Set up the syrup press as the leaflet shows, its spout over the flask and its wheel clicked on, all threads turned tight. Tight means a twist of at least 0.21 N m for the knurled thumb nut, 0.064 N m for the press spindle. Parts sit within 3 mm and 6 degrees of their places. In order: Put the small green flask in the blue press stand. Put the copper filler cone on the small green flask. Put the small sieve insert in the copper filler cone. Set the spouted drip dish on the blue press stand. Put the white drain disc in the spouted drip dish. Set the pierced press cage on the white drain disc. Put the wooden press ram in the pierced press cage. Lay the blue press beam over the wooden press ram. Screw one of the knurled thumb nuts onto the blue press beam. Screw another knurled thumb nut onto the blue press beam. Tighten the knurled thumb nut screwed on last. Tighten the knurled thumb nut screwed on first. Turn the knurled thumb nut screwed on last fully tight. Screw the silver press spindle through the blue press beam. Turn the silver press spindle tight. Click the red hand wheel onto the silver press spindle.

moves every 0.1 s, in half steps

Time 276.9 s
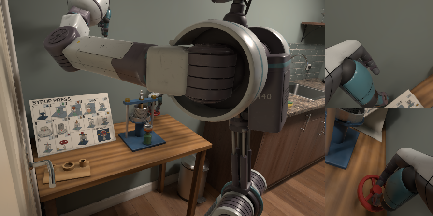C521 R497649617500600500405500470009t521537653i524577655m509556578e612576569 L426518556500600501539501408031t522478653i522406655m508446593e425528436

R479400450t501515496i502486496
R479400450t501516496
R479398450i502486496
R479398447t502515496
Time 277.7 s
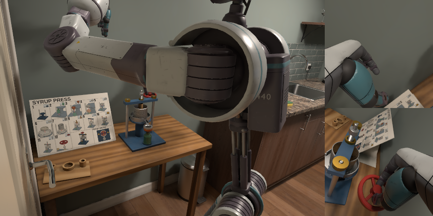C521 R489609595501600500404501470008t520538653i523578655m509556578e619563573 L425518556500600501539501408031t522478653i522406655m508446593e425528436

R480406439
R479408434
R478414430
R474422422
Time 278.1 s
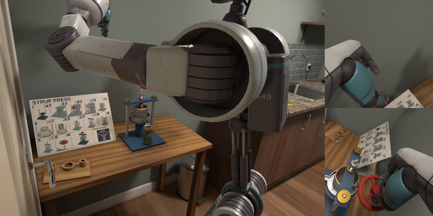C521 R484590581500600500404500470008t520538653i523578655m509556578e617558574 L426518556500600501539501408031t522478653i522406655m508446593e425528436

R473446411
R469472403
R473500411
R478516427e482512500
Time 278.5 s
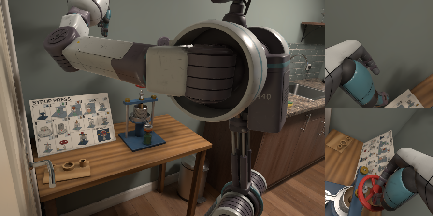C521 R479586563500600500404500470008t520538653i523578655m509556578e612559575 L425518556500600501539501408031t522478653i522406655m508446593e425528436

R488516458
R496506485
hold
hold
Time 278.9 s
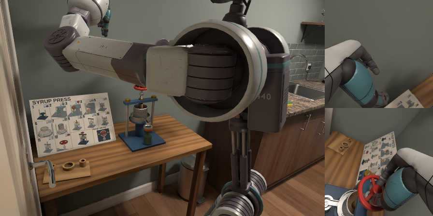C521 R478588559500600500405500470008t521538653i523578655m509556578e610560575 L426518556500600501539501408031t522478653i522406655m508446593e425528436

hold
R501504502
R503508500
R503510500
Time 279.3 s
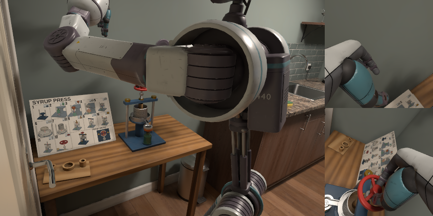C521 R478589559500600500405500470008t521538653i523578655m509556578e611560575 L425518556500600501539501408031t522478653i522406655m508446593e425528436

R502510499
R500510500
R500508500
R500508500
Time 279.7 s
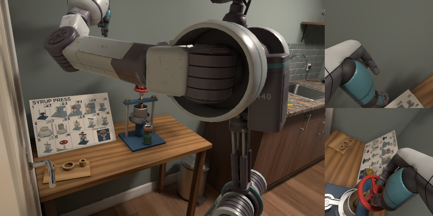C521 R478591559500600500405500470008t521538653i523578655m509556578e611561575 L425518556500600501539501408031t522478653i522406655m508446593e425528436

R500508500
R500510500
R500508500
R500510500
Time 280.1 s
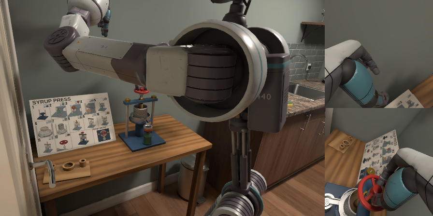C521 R478593559500600500405500470008t521538653i523578655m509556578e612562575 L425518556500600501539501408031t522478653i522406655m508446593e425528436

R500510500
R500510500
R500506500
R500504500
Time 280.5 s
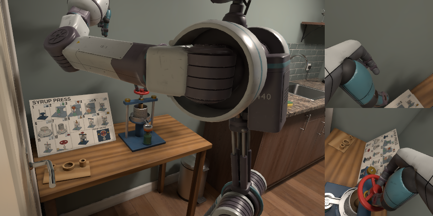C521 R478595559500600500405500470008t521538653i523578655m509556578e612562574 L425518556500600501539501408031t522478653i522406655m508446593e425528436

hold
hold
R500500500
hold
Rt503515496
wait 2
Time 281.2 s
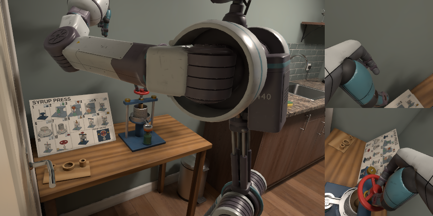C521 R478595559500600500405500470008t521538653i523578655m509556578e612562574 L425518556500600501539501408031t522478653i522406655m508446593e425528436

hold
R500502500t504523492i504477492m500499501
R500508500t506538484i507464483m500499502
R500512500t507544479i509457478m500500501
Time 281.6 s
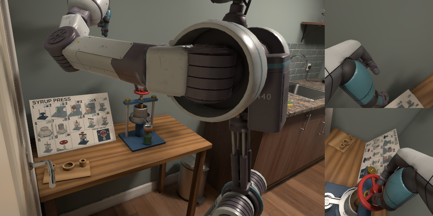C521 R478595559500600500405500470006t521540653i524577654m509555580e612562574 L426518556500600501539501408031t522478653i522406655m508446593e425528436

R500516500t507544479
R500520500m500501499
R500522497t507542480
R502518493
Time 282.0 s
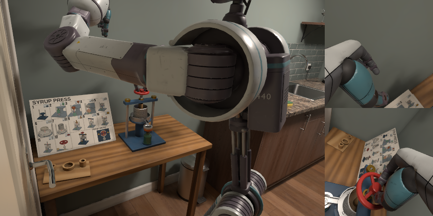C521 R478596560499600500404499471002t518543651i524575654m509556579e612563574 L425519556500600501539501408031t522478653i522406655m508446593e425528436

R504514492499498498500
hold
hold
hold
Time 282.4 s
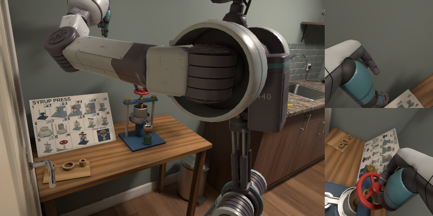C521 R478596560499600499404499471001t518543651i524575654m509556579e613563574 L425519556500600501539501408031t522478653i522406655m508446593e425528436

R502518490
R502522490
R504528492t509540481
R504532492
